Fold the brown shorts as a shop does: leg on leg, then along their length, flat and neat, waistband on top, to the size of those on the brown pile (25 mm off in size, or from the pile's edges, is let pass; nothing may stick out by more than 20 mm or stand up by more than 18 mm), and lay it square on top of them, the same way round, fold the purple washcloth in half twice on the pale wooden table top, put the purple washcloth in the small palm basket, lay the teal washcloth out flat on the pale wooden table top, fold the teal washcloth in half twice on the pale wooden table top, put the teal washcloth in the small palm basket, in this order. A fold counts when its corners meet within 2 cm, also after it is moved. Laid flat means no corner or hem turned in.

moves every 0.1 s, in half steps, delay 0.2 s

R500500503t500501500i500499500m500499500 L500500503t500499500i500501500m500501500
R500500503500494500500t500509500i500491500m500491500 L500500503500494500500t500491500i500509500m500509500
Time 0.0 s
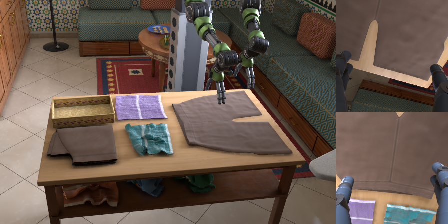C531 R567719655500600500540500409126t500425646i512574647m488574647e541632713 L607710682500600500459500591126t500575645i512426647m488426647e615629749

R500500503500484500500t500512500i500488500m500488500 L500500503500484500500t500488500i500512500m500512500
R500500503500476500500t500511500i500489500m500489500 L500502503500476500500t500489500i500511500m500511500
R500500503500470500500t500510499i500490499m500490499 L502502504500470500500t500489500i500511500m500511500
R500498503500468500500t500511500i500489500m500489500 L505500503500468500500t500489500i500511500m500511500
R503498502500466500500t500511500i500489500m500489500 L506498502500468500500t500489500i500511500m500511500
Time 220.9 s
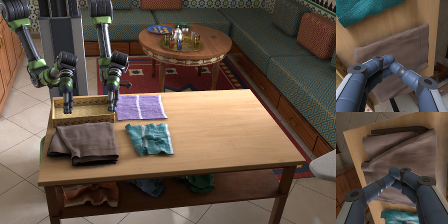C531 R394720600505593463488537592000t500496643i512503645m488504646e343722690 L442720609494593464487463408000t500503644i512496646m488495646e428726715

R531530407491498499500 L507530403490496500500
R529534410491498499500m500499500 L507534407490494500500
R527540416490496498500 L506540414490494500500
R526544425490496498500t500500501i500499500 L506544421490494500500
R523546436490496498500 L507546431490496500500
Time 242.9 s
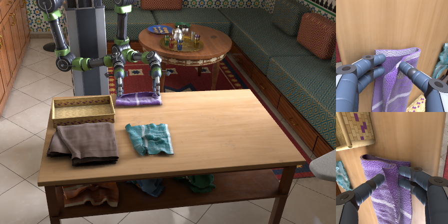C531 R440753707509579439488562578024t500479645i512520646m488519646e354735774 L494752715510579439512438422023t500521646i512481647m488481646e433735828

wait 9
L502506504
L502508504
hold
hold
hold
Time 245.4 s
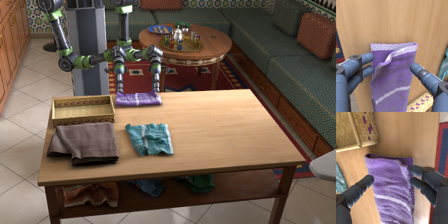C531 R440746707507587452488549586060t500461645i512537646m488538646e359734772 L492746715506587451507451413060t500539646i512462647m488462646e439736822

R501500496537502506500 L490500493539516500500
R501504496537502506500 L490504493539516500500
R501508496535502505500 L490508493537516499500
R501512496534502504500 L492512494534514500500
R501516496529502503500 L491516496532512500500
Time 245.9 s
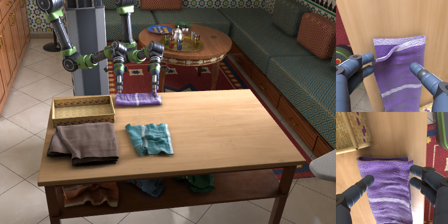C531 R440745706504597475487526596060t500461645i512538646m488538646e367732766 L490745713502597474497474403060t500539646i512462647m488462646e449735809

R502520497525502503500 L492520497526510501500
R501522498522500503500 L495522497522510501500
R500524500518500503500 L497524498517508500500
R500526500513500502500 L497526498512506501500
R502526501 L498526499507504500500
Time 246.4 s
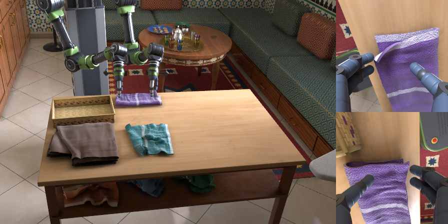C531 R440749706500600500488500599060t500461645i512538646m488538646e372729761 L487749712501600500487500401060t500539646i512462647m488462646e454733798

R503524500504500501500 L500524500504502501500
hold
R502510501 L502510504
R501504506 L504504508
R500504510 L508504513
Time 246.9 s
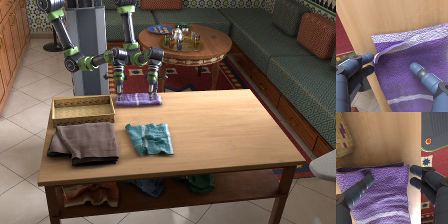C531 R439753705499600507488493599060t500461645i512538646m488538646e372729759 L486753712501600507484507401060t500539646i512462647m488462646e455733797

R499502516 L513502516
R499502519 L515502520
R498502520 L517502524
R499502522 L519502525
R498502523 L519504528
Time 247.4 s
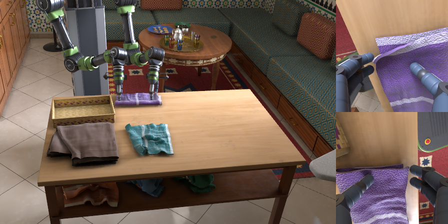C531 R439754708499600507488493599060t500461645i512538646m488538646e371730760 L488754714501600506484506401060t500539646i512462647m488462646e454733798

R499504526 L521504529t500500499
R496504527t500501500 L521504532
R496504527 L523502531
R498502528 L521502529t500499500
R499502526 L521504529
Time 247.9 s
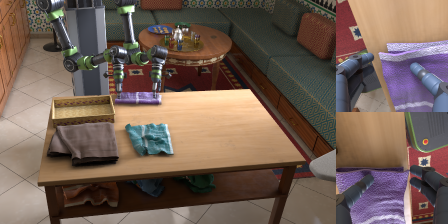C531 R438754713499600507488493599060t500461645i512538646m488538646e369731763 L492754720501600506484506401060t500540645i512462647m488462646e454734801

R497502525 L521504529
R498504523 L519504528
R498504523 L519502525
R498504520 L516502523
R500502517 L515504520
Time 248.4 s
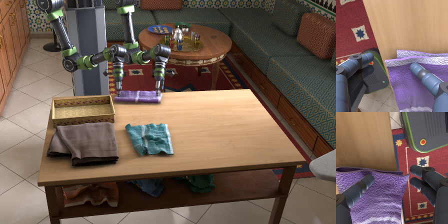C531 R437754718499600507488493599060t500461645i512538646m488538646e367731765 L496754727501600506484506401060t500539645i512462647m488462646e454734804

R500502514 L512504518t500499501
R500502510
hold
hold
L503504502
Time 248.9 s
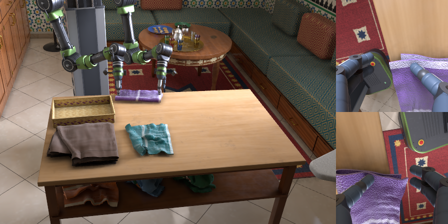C531 R437754721499600507488493599060t500461645i512538646m488538646e366732766 L499754730501600506484506401060t500539646i512462647m488462646e454735805

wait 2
Lt500499499
hold
R502502497 L503502500
R503502492 L504502498
R504502488 L503502495
R505502486 L505504493
R504502483t500499500 L506502492
R504502481 L506502492
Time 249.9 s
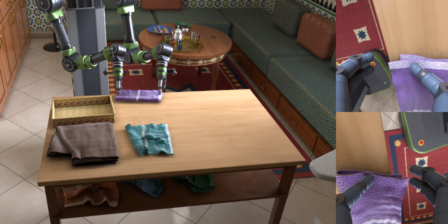C531 R437754720499600507488493599059t500462645i512538646m488538646e366732766 L499754730501600506484506401059t500538645i512462647m488462646e454734805

R505504479 L507502490t500500501
R505504479 L504504491
R504502481 L504504491t500501501
R504502481 L504502491
R504502483t500499500 L506502492t500501500
